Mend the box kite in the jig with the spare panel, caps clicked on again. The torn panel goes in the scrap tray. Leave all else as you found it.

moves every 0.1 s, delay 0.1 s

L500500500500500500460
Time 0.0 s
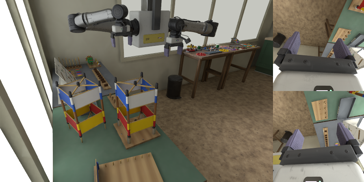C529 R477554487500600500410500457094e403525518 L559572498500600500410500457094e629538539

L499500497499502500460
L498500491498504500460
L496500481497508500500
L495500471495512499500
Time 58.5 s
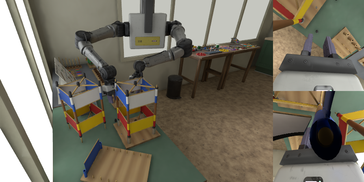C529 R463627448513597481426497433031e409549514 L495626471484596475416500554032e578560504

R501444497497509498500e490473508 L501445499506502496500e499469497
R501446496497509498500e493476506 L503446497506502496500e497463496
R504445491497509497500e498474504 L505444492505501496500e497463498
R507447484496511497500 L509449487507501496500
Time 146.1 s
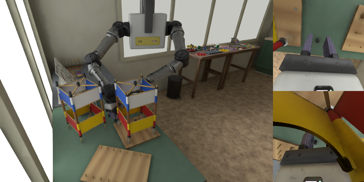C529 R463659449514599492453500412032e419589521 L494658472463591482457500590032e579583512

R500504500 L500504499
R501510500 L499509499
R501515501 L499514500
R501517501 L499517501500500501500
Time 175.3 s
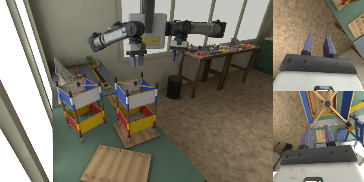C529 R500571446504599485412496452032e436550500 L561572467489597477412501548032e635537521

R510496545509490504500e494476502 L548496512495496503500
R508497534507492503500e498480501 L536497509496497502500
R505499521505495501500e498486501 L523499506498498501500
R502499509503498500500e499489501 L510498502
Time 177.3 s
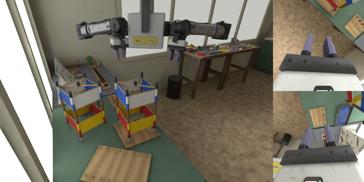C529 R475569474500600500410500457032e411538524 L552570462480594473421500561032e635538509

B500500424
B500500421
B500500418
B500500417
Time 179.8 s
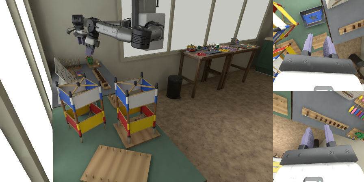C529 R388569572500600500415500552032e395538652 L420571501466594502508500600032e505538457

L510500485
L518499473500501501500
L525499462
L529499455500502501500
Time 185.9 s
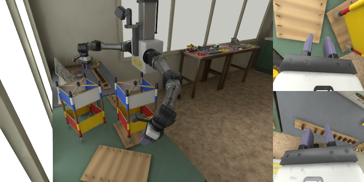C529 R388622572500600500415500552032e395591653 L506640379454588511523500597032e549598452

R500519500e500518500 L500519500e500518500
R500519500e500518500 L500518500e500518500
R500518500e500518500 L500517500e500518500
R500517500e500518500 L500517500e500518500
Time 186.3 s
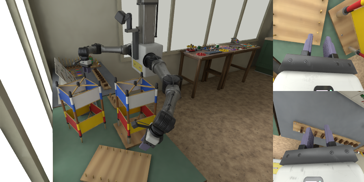C529 R388631572500600500415500552032e395599653 L506649379454588511523500597032e549606452

R500516500e500517500 L500517500e500518500
R500513500e500515500 L500514500e501517500
R500510500e500512500 L500509500e500513500
Re500507500 L500504500e500507500
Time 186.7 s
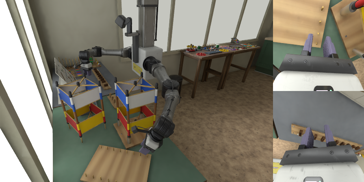C529 R388638572500600500415500552032e395606653 L506656379454588511523500597032e549613452

hold
hold
hold
L500501500
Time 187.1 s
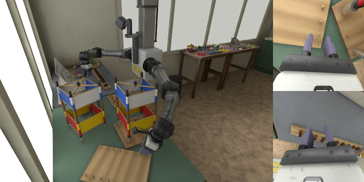C529 R388639572500600500415500552032e395608652 L506657379454588511523500597032e549615453

hold
L500503500
L500508500
L499513500500501500500
L499517500
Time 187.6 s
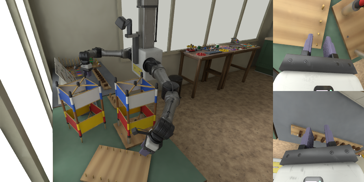C529 R388639572500600500415500552032e395608652 L506658379454588511523500597032e549615452

L499517500
L499515501
L499509500
L500504500
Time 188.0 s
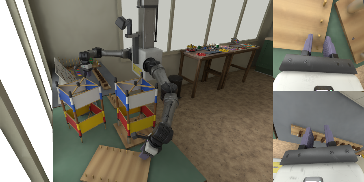C529 R388639572500600500415500552032e395608652 L505665379454588511524500597032e548618452

hold
L500501500500500500469
hold
hold
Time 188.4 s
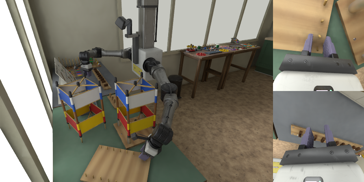C529 R388639572500600500415500552032e395608652 L505666379454588511523500597031e548618452

hold
hold
hold
hold
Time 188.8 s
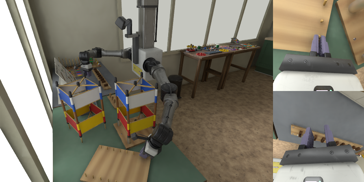C529 R388639572500600500415500552032e395608652 L505666379454588511524500597005e548618452

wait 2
L500501500500498500500
L500500500500495500500
L501501500500490500500
L502501498500486500500
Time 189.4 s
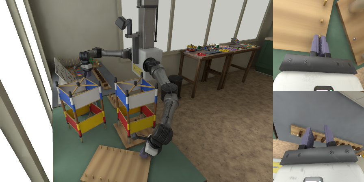C529 R388639572500600500415500552032e395608652 L505666379454588510522500598005e549618453

L503501497500484501500
L504500497500483501500
L504500498500483501500
L504501498500483500500
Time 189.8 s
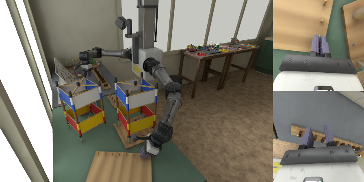C529 R388639572500600500415500552032e395608652 L505666378453588502504500600006e556617454

L503501497500483500500
L503501497500483500500
L503501498500486501500
L503500499500488501500
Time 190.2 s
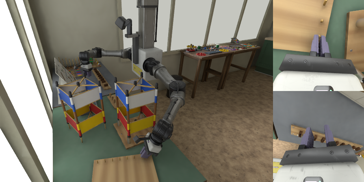C529 R388639572500600500415500552032e395608652 L506666378454588492483500599006e562615455

L503501499500490500500
L502501499
hold
hold
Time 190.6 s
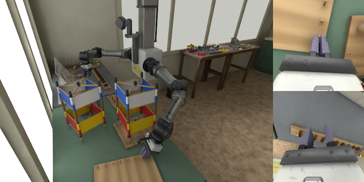C529 R388639572500600500415500552032e395608652 L507666378454588488474500597005e564614456

L501501499500498500527
hold
hold
hold
hold
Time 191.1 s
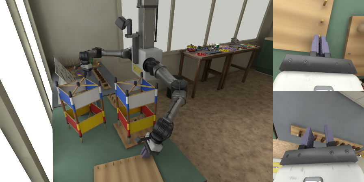C529 R388639572500600500415500552032e395608652 L507666377454588487473500596008e564614456

hold
hold
hold
L499499500
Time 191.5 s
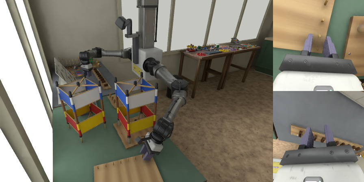C529 R388639572500600500415500552032e395608652 L507666377455588487472500596032e565614456

L500493500
L501484500
L506472500
L513463501
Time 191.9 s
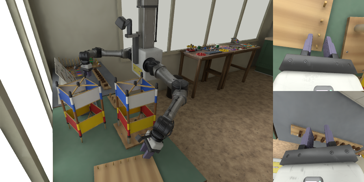C529 R388639572500600500415500552032e395608652 L508661377455588487472500596032e565614456

L526462501e517495506
L537465502e522496508
L543467503e523496509
L544468503e520496509
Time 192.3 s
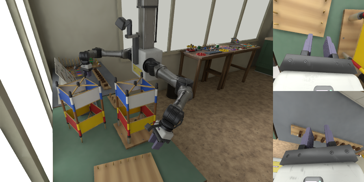C529 R388639572500600500415500552032e395609652 L520645378455588486471500596032e572612459

L541471502e515498507
L537473502
L526480502
L516488501
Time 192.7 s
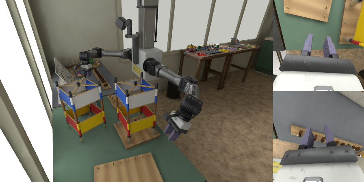C529 R388639572500600500415500552032e395608652 L535634379455588486472500596032e579610462

L507495500
hold
hold
hold
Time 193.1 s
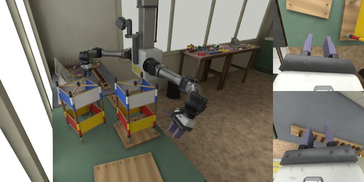C529 R388639572500600500415500552032e395608652 L540631379455588487472500596032e580610462

hold
hold
hold
hold
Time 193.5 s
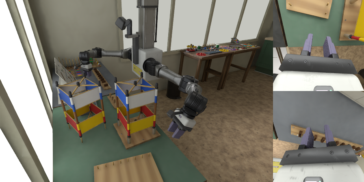C529 R388639572500600500415500552032e395608652 L540631379455588487472500596032e580610462

hold
hold
hold
hold
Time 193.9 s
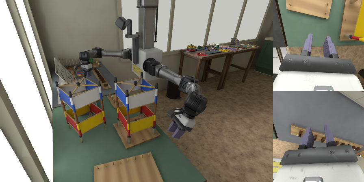C529 R388639572500600500415500552032e395608652 L540631379455588487472500596032e580610462

done
